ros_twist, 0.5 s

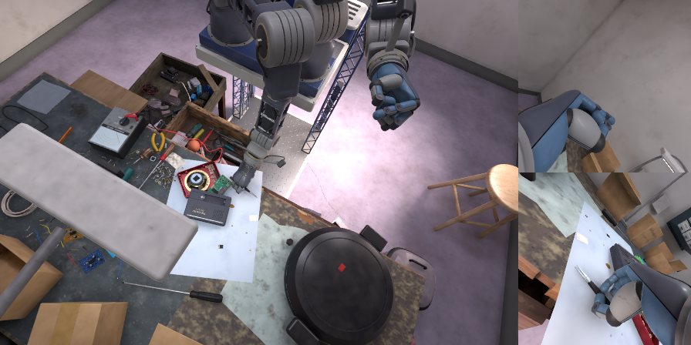R 577 136 781, 9 -1 -100, 99 -14 9, 0, tips 14 29 90, 16 46 92, 5 37 62, -8 34 55. L 580 342 1342, 94 -34 11, -35 -93 10, 0, tips 18 -37 67, 15 -39 104, 5 -37 62, -9 -34 56. Camera 891 278 1639, -42 -13 -90, -48 87 9

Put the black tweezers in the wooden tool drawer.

right_twist: {linear: {x: -0.001, y: 0.001, z: 0.060}, angular: {x: 0.00, y: 0.00, z: 0.00}}
right_gripper: {position: 0.000}
right_thumb: {thumb_x: 0.002, thumb_y: 0.005, thumb_z: -0.002}
right_index: {index_x: 0.001, index_y: -0.002, index_z: -0.001}
right_middle: {middle_x: 0.000, middle_y: 0.000, middle_z: -0.008}
right_ring: {ring_x: 0.000, ring_y: 0.000, ring_z: -0.008}
left_twist: {linear: {x: 0.000, y: 0.000, z: 0.000}, angular: {x: 0.00, y: 0.00, z: 0.00}}
left_gripper: {position: 0.000}
left_thumb: {thumb_x: 0.000, thumb_y: 0.000, thumb_z: 0.000}
left_index: {index_x: 0.000, index_y: 0.000, index_z: 0.000}
left_middle: {middle_x: 0.000, middle_y: 0.000, middle_z: 0.000}
left_ring: {ring_x: 0.000, ring_y: 0.000, ring_z: 0.000}
